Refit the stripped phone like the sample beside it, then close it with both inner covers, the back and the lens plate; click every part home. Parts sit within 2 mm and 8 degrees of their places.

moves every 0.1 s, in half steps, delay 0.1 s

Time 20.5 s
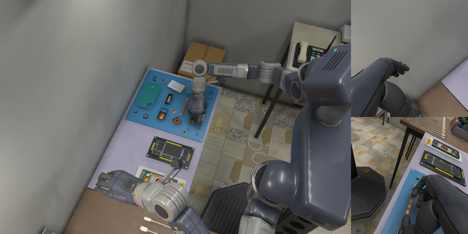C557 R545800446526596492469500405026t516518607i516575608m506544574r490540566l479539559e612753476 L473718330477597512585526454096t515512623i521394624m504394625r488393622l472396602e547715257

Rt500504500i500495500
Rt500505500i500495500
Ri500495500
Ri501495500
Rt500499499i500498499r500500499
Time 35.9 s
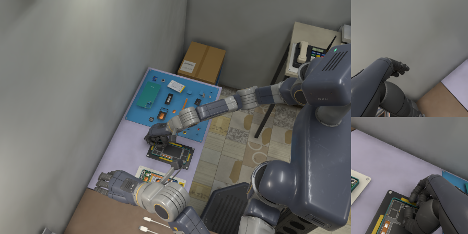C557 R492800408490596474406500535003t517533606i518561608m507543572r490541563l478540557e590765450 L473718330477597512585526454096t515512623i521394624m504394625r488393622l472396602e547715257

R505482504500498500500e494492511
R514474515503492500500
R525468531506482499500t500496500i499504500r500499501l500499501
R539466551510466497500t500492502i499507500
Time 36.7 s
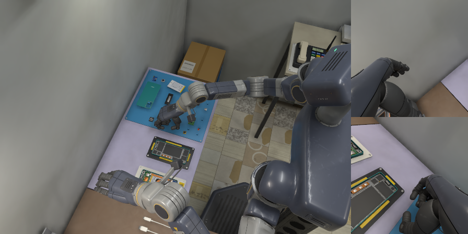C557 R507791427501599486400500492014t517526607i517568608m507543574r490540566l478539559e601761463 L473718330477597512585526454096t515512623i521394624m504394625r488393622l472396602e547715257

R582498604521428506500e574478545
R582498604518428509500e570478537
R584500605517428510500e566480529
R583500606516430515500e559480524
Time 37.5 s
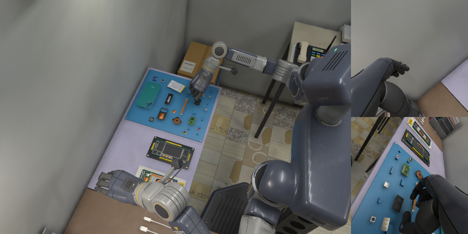C557 R541791473482598507458499409014t517526607i517568608m507543574r490540566l479539559e630753478 L473718330477597512585526454096t515512623i521394624m504394625r488393622l472396602e547715257

R535512543502472507500
R519508522502486501500
hold
hold
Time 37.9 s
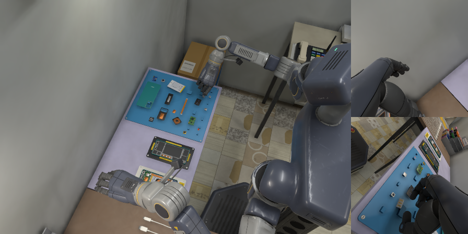C557 R547793481476597505476500403014t517526607i517568608m507543574r490540566l479539559e632750479 L473718330477597512585526454096t515512623i521394624m504394625r488393622l472396602e547715257

R501500498500500500500
hold
R501502498
R503518490
R504534481
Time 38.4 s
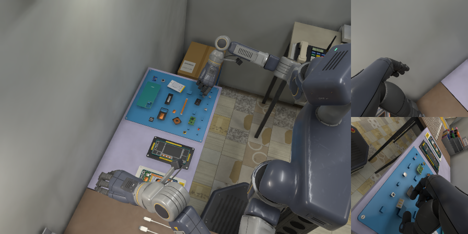C557 R547793481477597505476500403014t517526607i517568608m507543574r490540566l479539559e632750479 L473718330477597512585526454096t515512623i521394624m504394625r488393622l472396602e547715257

R504536485
R504530495
R503520500
R500510500
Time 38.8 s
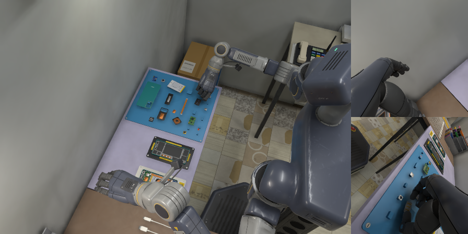C557 R547800479477597505476500403014t517526607i517568608m507543574r490540566l479539559e633754476 L473718330477597512585526454096t515512623i521394624m504394625r488393622l472396602e547715257

R500504500
hold
R503500500
Rt500505500i501495500
hold
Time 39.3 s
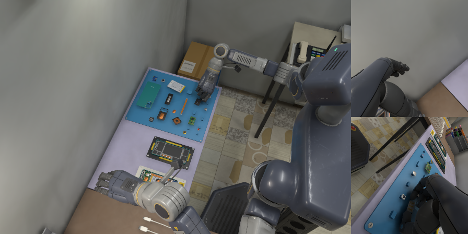C557 R547802479477597505476500403014t517526607i517568608m507543574r490540566l479539559e632754476 L473718330477597512585526454096t515512623i521394624m504394625r488393622l472396602e547715257

Ri501495500
Rt500502500i500495500
Rt500499499i500498499
Rt500502498i501496498m500500497r500500497l500500498
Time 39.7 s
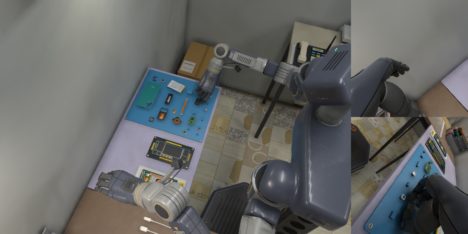C557 R547802478477597505476499403009t517529607i518564609m507543574r490540566l479539559e632754476 L473718330477597512585526454096t515512623i521394624m504394625r488393622l472396602e547715257

R502498501
R502490501t500505498i500496498m500500497r500500497l501500497
R501482498t500504498i500495498m500500497r500500497
R501476498t500502499i500496499m500500497r500500497l500500498
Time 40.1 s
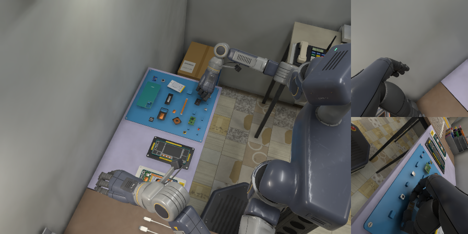C557 R547801479477597505476500403009t518529607i518564608m507544571r490540563l479539557e632754476 L473718330477597512585526454096t515512623i521394624m504394625r488393622l472396602e547715257

R503478500m500500497l500501498
R503484500r500501499
R500490500
Re501494506
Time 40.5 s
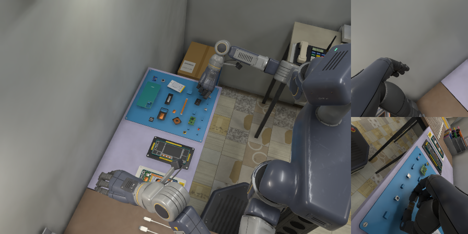C557 R547797479477597506476500403009t518529607i518564608m507544567r490540560l479540554e633753477 L473718330477597512585526454096t515512623i521394624m504394625r488393622l472396602e547715257

hold
hold
hold
R494488478500512497500
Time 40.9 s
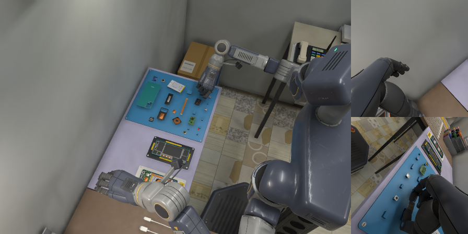C557 R547796479477597505476500403009t518529607i518564608m507544567r490541560l479540554e633752478 L473718330477597512585526454096t515512623i521394624m504394625r488393622l472396602e547715257

R483480452499526492500
R469486425495540486500
R460494403490552483500e486522482
R455498387488562483500e480524480
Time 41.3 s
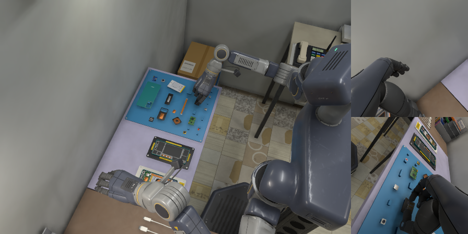C557 R542794466486599507454500411009t518529607i518564608m507544567r490541560l479540554e632755475 L473718330477597512585526454096t515512623i521394624m504394625r488393622l472396602e547715257

R451500379486566482500e469530475
R452498377482568484500e459534467
R451498379480568487500i501496498
R451500379478568489500r500501499
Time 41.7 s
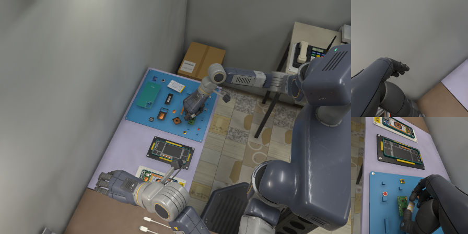C557 R531794440501600499417500444009t518529607i518564608m507544567r490541560l479540554e626761470 L473718330477597512585526454096t515512623i521394624m504394625r488393622l472396602e547715257

R453500378476570492500t499503498i501495497m500501499
R453500378476570495500r499501498l500500499
R455500382477568498500m500501498l500501498
R462504394477560501500t500503498r500501498e455522439
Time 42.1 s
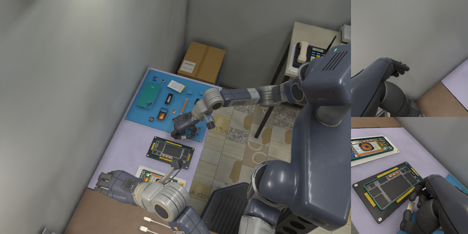C557 R520794411502598480400500493010t517529607i518564608m507544566r490542559l479541554e614770457 L473718330477597512585526454096t515512623i521394624m504394625r488393622l472396602e547715257

R469510415480550503500e463514450
R479520442488536503500e477510461
R487526463493524502500
R495522484496512502500i501495498
